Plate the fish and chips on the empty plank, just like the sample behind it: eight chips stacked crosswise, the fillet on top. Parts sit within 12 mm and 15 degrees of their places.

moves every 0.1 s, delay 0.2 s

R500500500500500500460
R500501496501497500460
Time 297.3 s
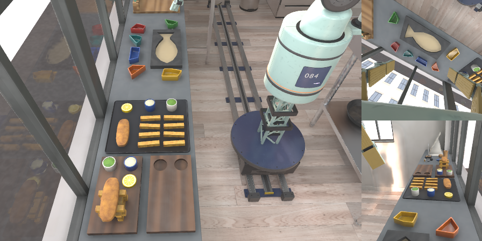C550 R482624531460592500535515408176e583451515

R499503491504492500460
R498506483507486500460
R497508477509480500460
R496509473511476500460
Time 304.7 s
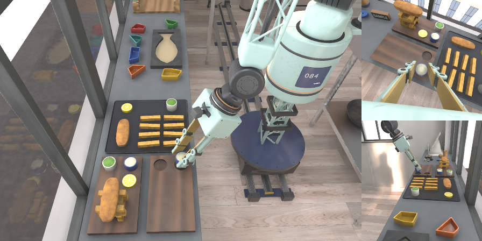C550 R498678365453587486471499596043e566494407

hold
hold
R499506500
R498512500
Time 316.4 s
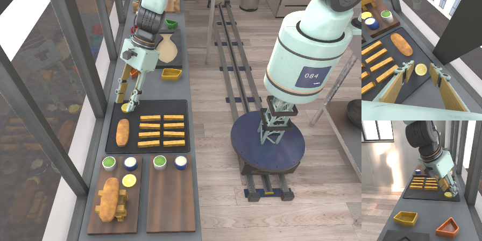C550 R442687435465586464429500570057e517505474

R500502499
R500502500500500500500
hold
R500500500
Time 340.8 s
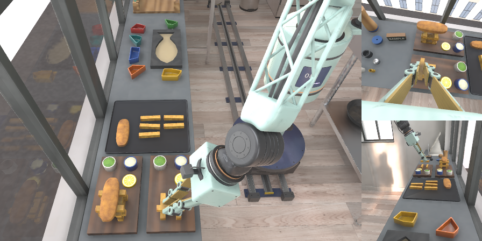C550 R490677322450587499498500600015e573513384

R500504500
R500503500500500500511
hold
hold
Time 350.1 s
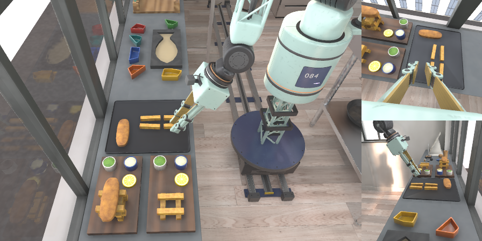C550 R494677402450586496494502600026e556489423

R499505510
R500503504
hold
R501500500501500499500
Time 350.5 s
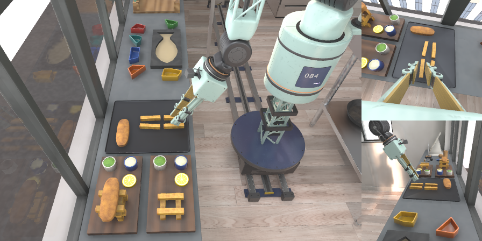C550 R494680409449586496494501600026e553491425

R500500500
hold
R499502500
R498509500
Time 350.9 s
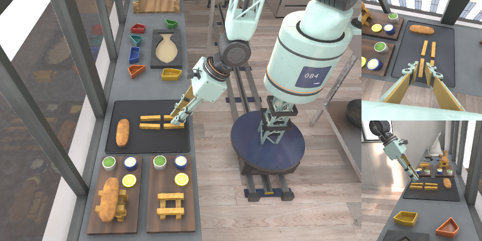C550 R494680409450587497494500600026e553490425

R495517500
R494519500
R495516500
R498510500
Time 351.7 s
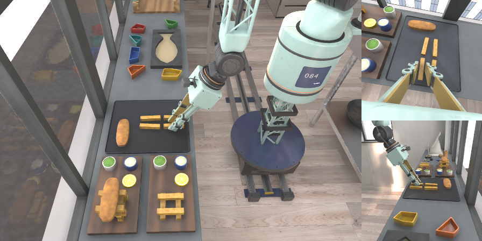C550 R492689409450587497495500600026e547498421

hold
hold
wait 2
R500490499500499501500
R500479496500497501500
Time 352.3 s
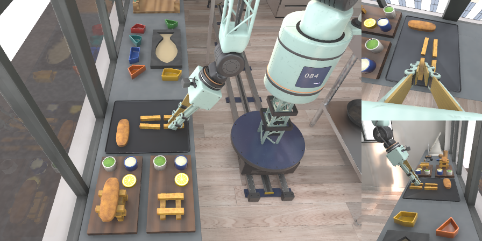C550 R492689409450586497495500600015e547499421

R499473482500493498500
R496473466501489495500
R495480454501485493500
R495486449501481493500
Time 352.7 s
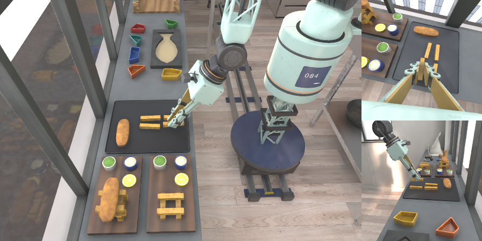C550 R491679402452588493485499599015e553490425

R494491449501478494500
R495491450501476495500
R495491453501474496500
R493491454500472497500
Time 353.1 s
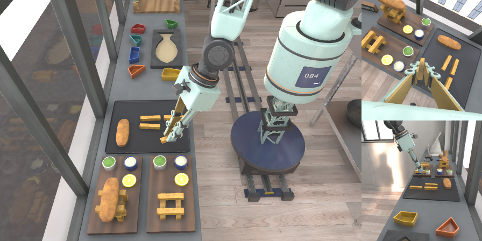C550 R490675383462591485460498591015e556488425

R493490460500475498500
R493489466499479499500
R494489468498482499500
R494491466498480500500
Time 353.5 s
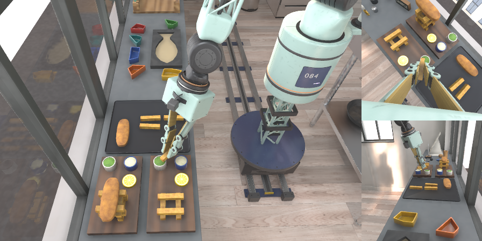C550 R488673366474593474427498568015e554490423

R494492463497476501500
R495493460496474501500
R494494459494473501500
R495496458493474501500
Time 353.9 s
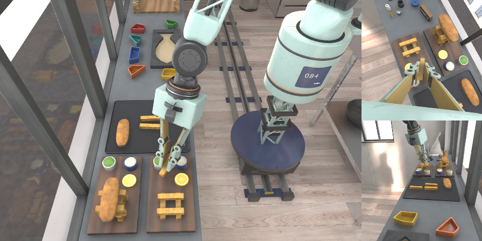C550 R486670351484592466408499540015e551494422

R495499458491476501500
R496502464491481500500
R497506473493487500500
R498506482494492500500
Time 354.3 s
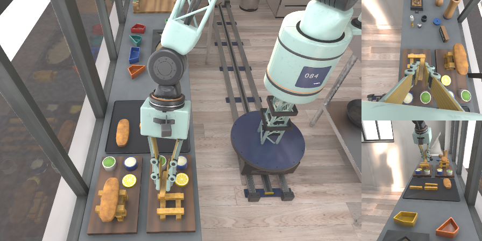C550 R485669335496590456400500509015e547500419

R499505489496496500500
hold
R500502499
R500501500498500500500
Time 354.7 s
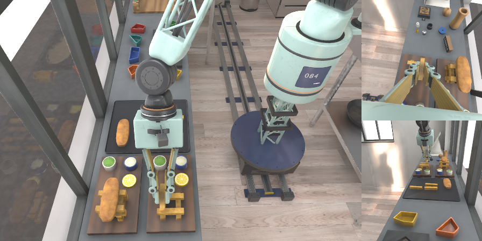C550 R484671328501587451400500498015e543507417

hold
hold
R500507500
R499514499
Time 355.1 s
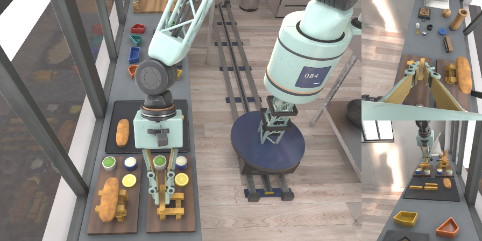C550 R484671328501586449400500498015e542507417

R499515499
R500510500
R500505501
R500503500501500500511
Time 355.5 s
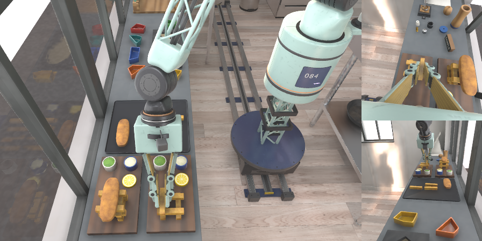C550 R484676328501586449400500498015e540511416

hold
hold
hold
hold
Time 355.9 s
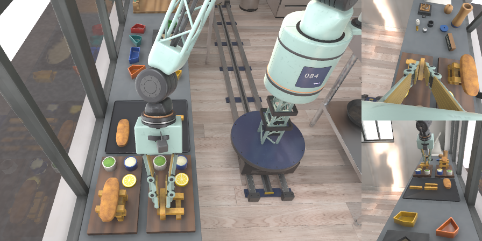C550 R484677328501587450400500498026e540511415

hold
R500491504500502500500
R499482510500505500500
R497478524502514500500
R494483538505522500500
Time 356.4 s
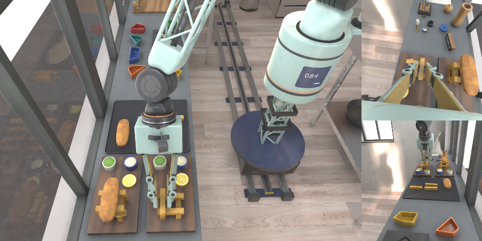C550 R484675329500587450400500500026e542508417

R493491546506527499500
R492499549507529498500
R493506548506529498500
R494507546505529499500
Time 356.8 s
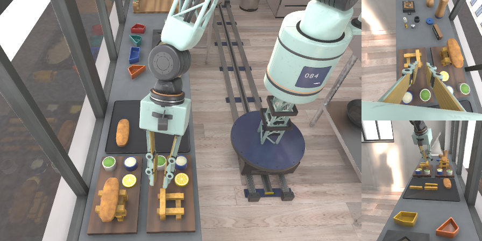C550 R481668346485589457406501533026e548496424

R495508545504528499500
R495509543503528499500
R496510545502529500500
R496510547501529501500
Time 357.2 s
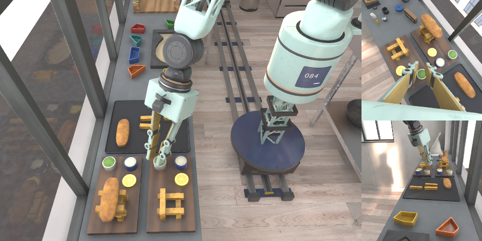C550 R478670362474591468424501565026e549492426

R496511548501528503500
R496511547501527504500
R495512547500527505500
R494513551500527506500
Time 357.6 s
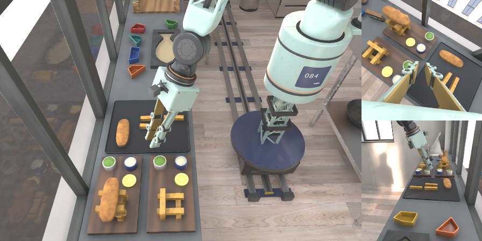C550 R474673383461591483462501593026e550491429

R494513546501524506500
R495512535502518505500
R497510523502511503500
R498507514502506502500
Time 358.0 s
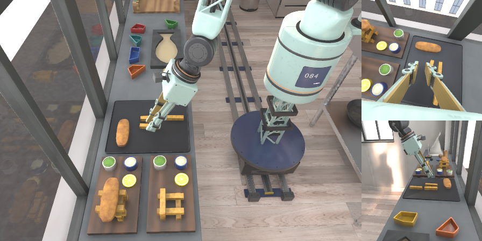C550 R472677401452588495494502600026e547492430

R499504507502503501500
R500503502
hold
hold
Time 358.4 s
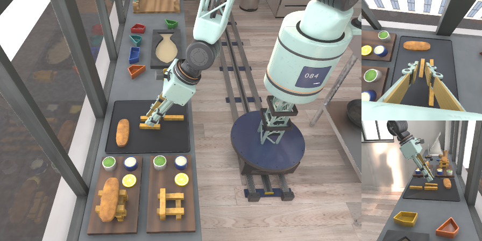C550 R471680408449586502505501600026e545495428

R499502500
R497509501
R495517502
R494519502
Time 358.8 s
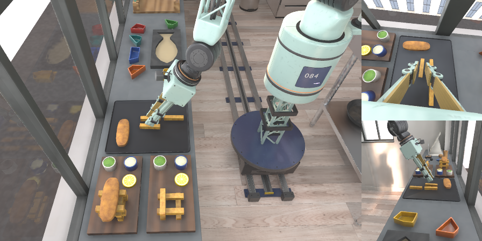C550 R471681408449586503505500600026e544497428

R495516501
R497510500
R498505500500500500488
R500502501
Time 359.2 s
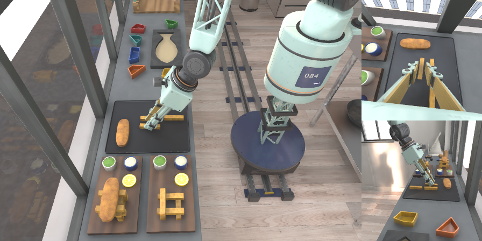C550 R469687409449586503505500600026e540502426

hold
R500501500
hold
hold
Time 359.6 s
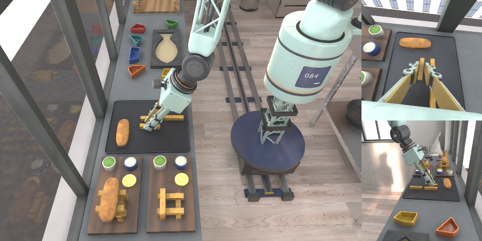C550 R468689409449586503505500600015e539503426

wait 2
R500490499500499501500
R501480496500497501500
R506473483500491498500
R510474469500485495500
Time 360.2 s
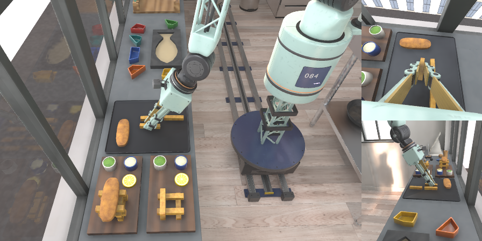C550 R468686409449586502504500600015e542500427

R514480458501480493500
R516486452501477493500
R516491450501474494500
R516492452501472494500
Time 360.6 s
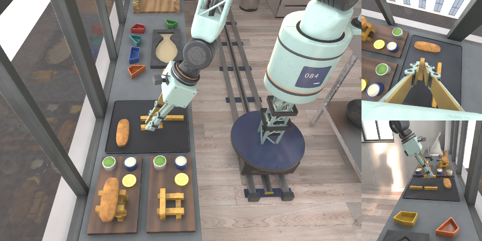C550 R472677397454589494485499599015e547493428

R513492454500472496500
R512491455500471497500
R511490456500471498500
R511490457499472498500
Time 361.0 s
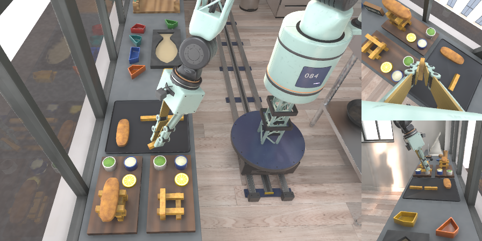C550 R480674375467592479444498583015e551491426

R510491457497472499500
R511491456496472500500
R512491454495471501500
R513493453494472501500
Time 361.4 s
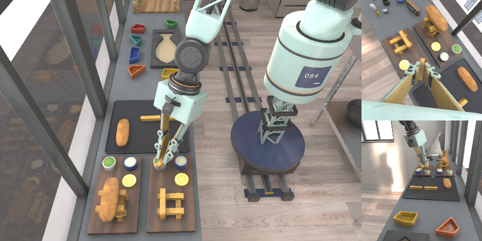C550 R485672361477593470418499558015e552492424

R513496454492473501500
R513499456492475500500
R511502464493481500500
R508504474494488500500
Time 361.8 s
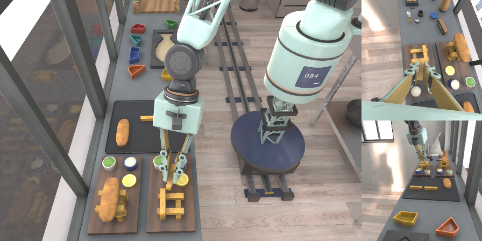C550 R492669339492590456401499515015e550498419

R505505485495493499500
R502504491496496499500
R500502495
hold
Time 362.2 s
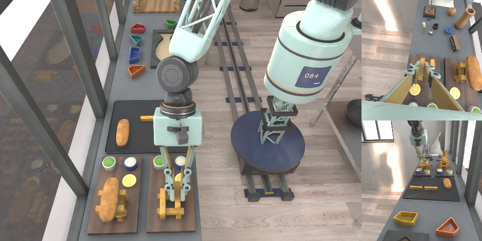C550 R495671330500587451400500500015e548502416

hold
hold
R501507500
R501514499
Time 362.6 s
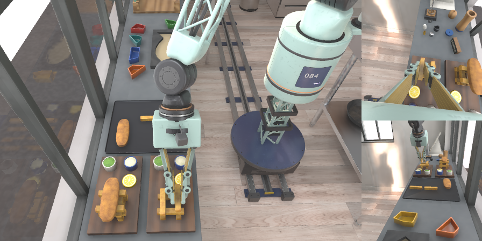C550 R495671328501586449400500498015e547503416

R501514499
R500509500
R500504500
R500503500500500500511
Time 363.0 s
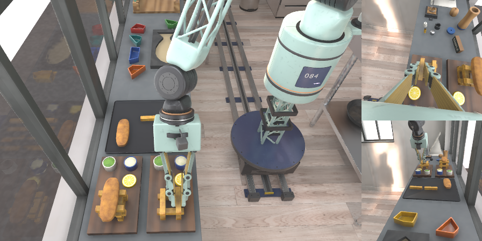C550 R495676328501586449400500498015e546506414

hold
hold
hold
hold
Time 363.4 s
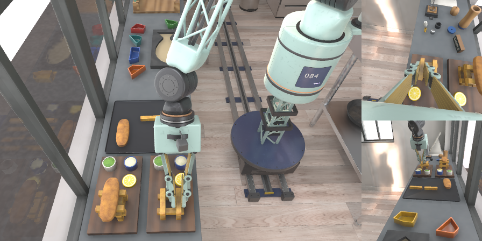C550 R495677328501586449400500498026e545507414

hold
R500492504500502500500
R500485511501504500500
R499483527505511500500
R499489541509519499500
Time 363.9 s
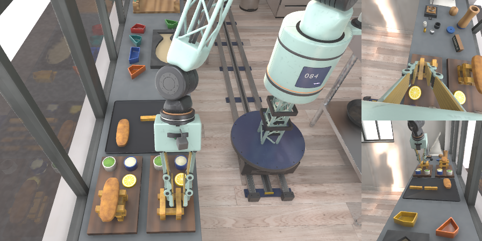C550 R495674330499586449400500501026e547503416

R500495547509524498500
R500501546509526498500
R500505542508525498500
R501504539506525498500
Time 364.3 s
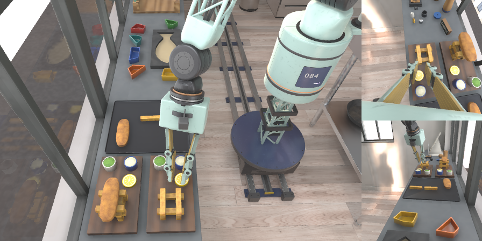C550 R495671349487591461406501533026e553493421

R501505540505526499500
R502506541504527499500
R503507542502528500500
R503508545502530501500
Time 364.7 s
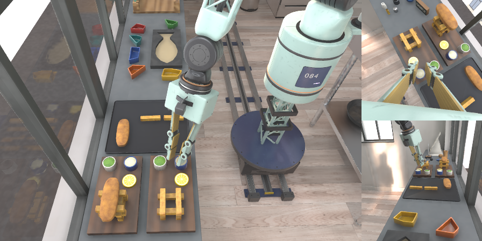C550 R494671363478593471422501562026e556489423

R503509544501527502500
R503509539501522502500
R502508536500519503500
R502507539500519504500
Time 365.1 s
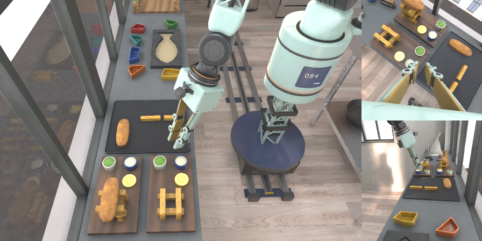C550 R494672380468593482453501588026e558486425

R501506547500521505500
R500507553500521506500
R500509555500518507500
R500510549501514507500
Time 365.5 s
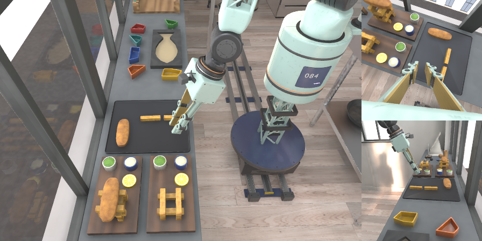C550 R494675400458590492484501599026e557485428

R500510538502511505500
R500510525502507503500
R500508516502504502500
R500505509502503501500
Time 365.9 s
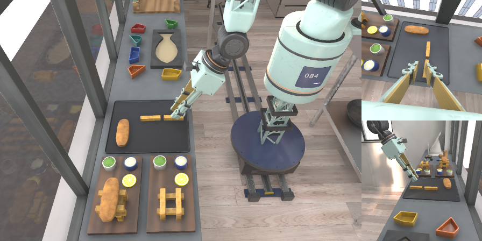C550 R495678416451587498499502600026e553488430

hold
hold
R497510503
R494518504501501500500
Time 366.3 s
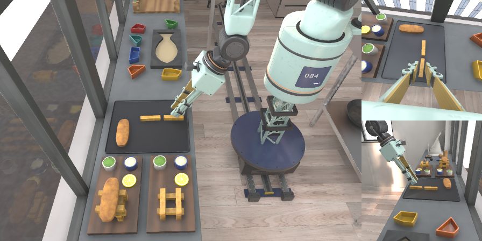C550 R494680419450586501502500600026e551490429

R493521503
R495516501
R497510501
R498506500499500500487
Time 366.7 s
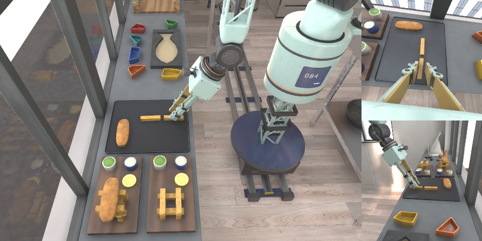C550 R492687420450586502503499600026e545497426

hold
R500501500500500500500
hold
hold
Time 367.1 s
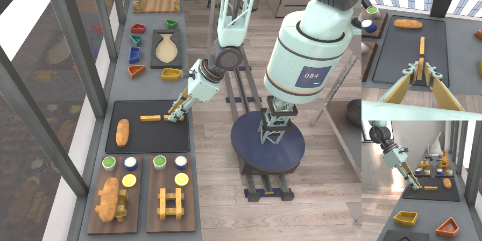C550 R492689421450586501503500600017e544498426

hold
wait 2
R500490499
R500479497
R500469485
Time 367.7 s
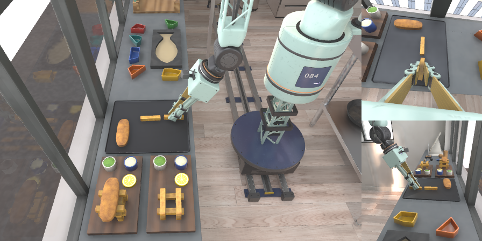C550 R491688420450586502503500600015e545497427

R499468470
R499475456500499500500
R499484449500499500500
R499490446
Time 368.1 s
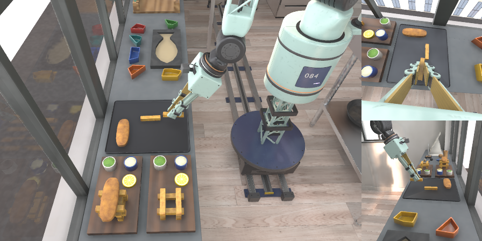C550 R491676412450586501502500600015e553489427

R500491445500499500500
R499492446
R498493446
R498492445
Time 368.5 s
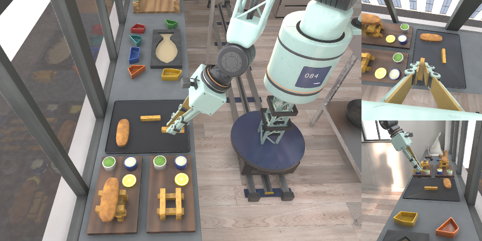C550 R491671385450587502502499600015e564488415

R499491445499498501500
R499491445
R498492446
R498492446498498500500
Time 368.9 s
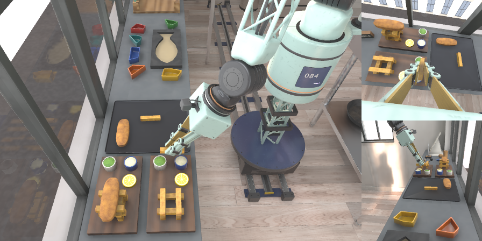C550 R491668361450587502501498600015e570492405

R498493446
R498495446
R498499449
R498502460
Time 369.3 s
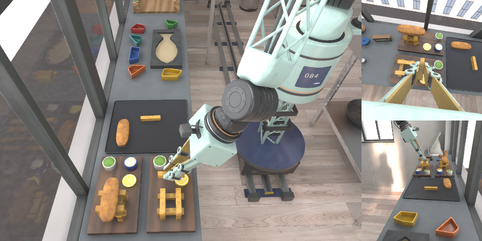C550 R490665337451587501500499600015e574498396

R498505471
R498505483
R499505491
hold
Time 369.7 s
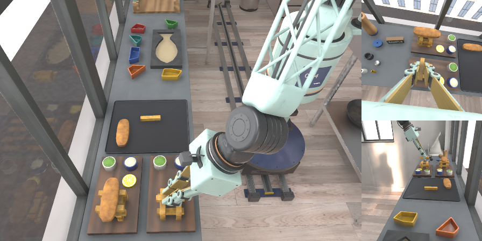C550 R490667324451587501500498600015e575504390

R500500499499499501500
hold
R500500500499499500500
hold
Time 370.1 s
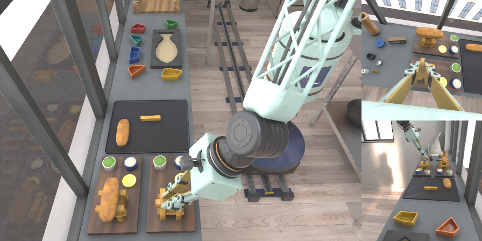C550 R490667323450587500499500600015e575506388

hold
R501506498
R502513496
R502514497
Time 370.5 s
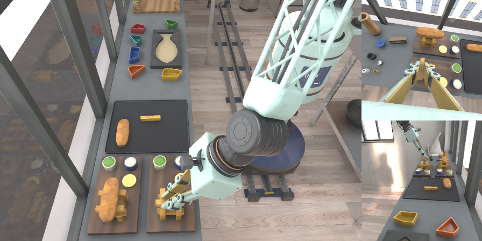C550 R490668323450587499498500600015e575505389

R501510499
R500505500
R500503500500500500511
hold
